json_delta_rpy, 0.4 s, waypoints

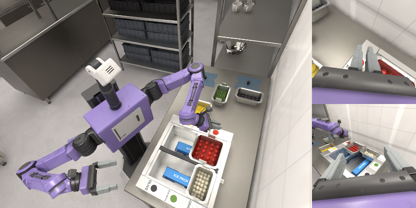R 364 -213 380, 50 85 -16, 86 -47 19, 94. L 482 343 203, 54 61 -58, 75 -66 -1, 13. Base. Camera 715 -164 1072, -54 34 -77, 67 73 -15

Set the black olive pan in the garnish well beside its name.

{"right": {"position": {"x": 0.3, "y": 0.1, "z": -0.1}}, "left": {"position": {"x": -41.7, "y": 162.7, "z": -22.9}, "rotation": {"roll": 0.2, "pitch": 0.0, "yaw": 25.1}}}
